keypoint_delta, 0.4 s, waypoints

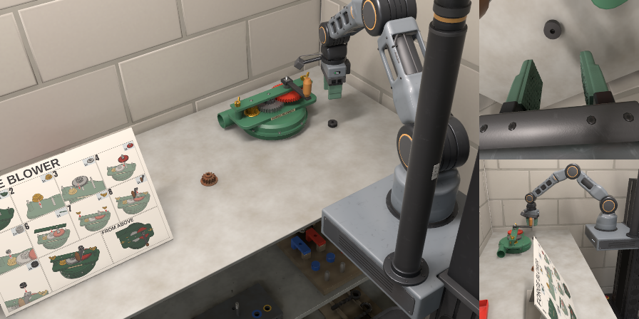R 219 889 1441, 1 100 0, -10 0 99, 46. Base. Camera 1015, -4 62 78, 100 7 0

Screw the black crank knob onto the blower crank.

R517566493510499501490500498 B500500500
